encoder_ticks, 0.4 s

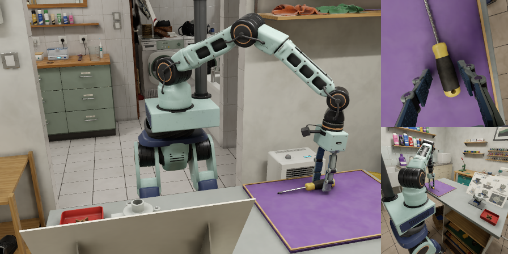R joints -37 58 14 74 -18 54 147, 458 407 39, -1 -9 -100, -100 1 0, 54. Torso joints 399. Base. Camera 1452 -252 636, -92 20 -34, 22 97 -2
1626,2708,2203,2885,1840,2667,3719,54,399,0,0,2048

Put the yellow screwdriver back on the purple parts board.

1629,2674,2205,2907,1845,2669,3718,58,400,0,0,2048
